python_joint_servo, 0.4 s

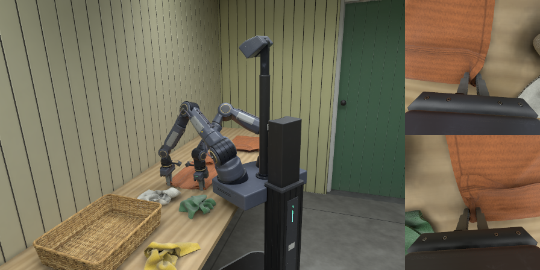R joints -37 79 24 88 -60 52 67, 313 177 815, 6 -8 -100, 52 -85 10, 16. L joints -11 61 -43 92 -138 -36 -15, 503 300 815, 6 -9 -99, -53 84 -11, 16. Torso joints 570. Base. Camera -1043 1058 1612, 80 -53 -28, -57 -82 -5
right.servo_j([-0.652, 1.383, 0.423, 1.528, -1.043, 0.913, 1.164])
right.gripper.move(0.016)
left.servo_j([-0.185, 1.059, -0.759, 1.606, -2.411, -0.624, -0.266])
left.gripper.move(0.016)
torso.move(0.570)
base.move(0.000, 0.000, 0.000)

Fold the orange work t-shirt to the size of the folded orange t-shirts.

right.servo_j([-0.633, 1.377, 0.418, 1.536, -1.041, 0.913, 1.146])
right.gripper.move(0.006)
left.servo_j([-0.201, 1.073, -0.760, 1.595, -2.408, -0.630, -0.246])
left.gripper.move(0.007)
